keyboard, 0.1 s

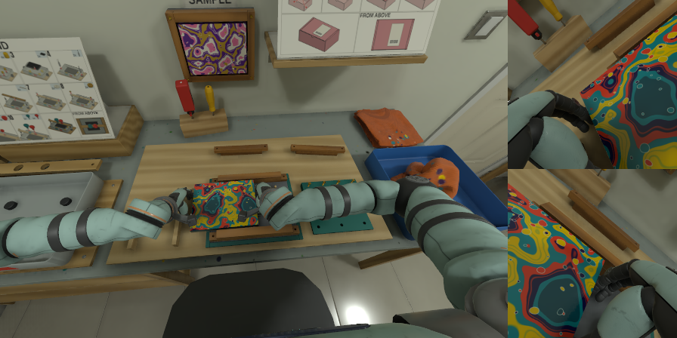R 20 538 255, -14 99 -1, -3 0 100, 59, tips 12 4 105, 18 75 105, 4 75 105. L -190 537 236, 15 99 2, 14 -1 -99, 62, tips 13 -1 104, 17 -76 105, 3 -76 105. Base. Camera 579, 1 81 58, 100 -1 0

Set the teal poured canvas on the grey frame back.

R> x18 thumb 0 2 -1 index 0 -1 -1 L> x1 thumb -1 -1 0
